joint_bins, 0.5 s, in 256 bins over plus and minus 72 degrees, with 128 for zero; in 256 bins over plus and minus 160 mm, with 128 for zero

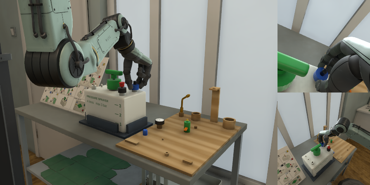R joints -78 0 111 -14 -75 35, 213 484 180, -9 10 -99, 71 70 1, 25, tips 19 35 148, 31 80 150, 8 78 149, -13 50 69. Torso joints 813. Base. Camera 301 -458 385, -7 97 -24, 100 7 -1

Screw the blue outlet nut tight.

113 136 118 97 103 186 22 128 128 128 128 128 128 128 128 128 128 129 128 128 128 128 128
